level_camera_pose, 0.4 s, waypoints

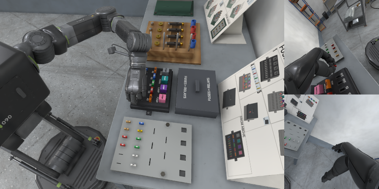R -283 333 27, 0 100 0, 90 0 -43, 96, tips 15 -12 123, 21 106 124, 4 106 125, -13 107 122, -28 104 102. L -69 586 409, 0 100 -7, 17 7 98, 1, tips 15 -38 124, 24 -53 125, 6 -54 125, -10 -42 56, -22 -41 51. Base. Camera 655, -5 81 59, 100 6 0
R429583257500600500590500457096t500500500i500500500m500500500r500500500l500500500 L483646352500600493517507598001t500500500i500500500m500500500r500500500l500500500 B500500500

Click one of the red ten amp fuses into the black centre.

L491647387500600493517507598000t502490497i499506498m500505498
